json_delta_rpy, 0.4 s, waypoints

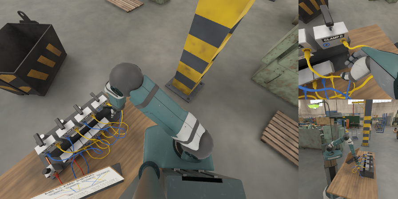R 274 467 1001, -44 37 -82, 89 5 -46, 28, tips 15 25 124, 21 68 125, 5 68 125. Base. Head 3 63. Camera 3 177 1812, 45 2 -89, 5 -100 0

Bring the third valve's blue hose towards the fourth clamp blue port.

{"arm": {"position": {"x": 0.2, "y": -0.7, "z": 2.7}, "rotation": {"roll": 0.0, "pitch": -0.1, "yaw": -0.1}, "thumb": {"thumb_x": 0.7, "thumb_y": 0.1, "thumb_z": 0.0}, "index": {"index_x": 1.0, "index_y": 0.0, "index_z": 0.0}, "middle": {"middle_x": 0.0, "middle_y": -0.5, "middle_z": 0.0}}, "base": {"forward": -0.2, "left": 0.0, "turn_left": 0.0}}
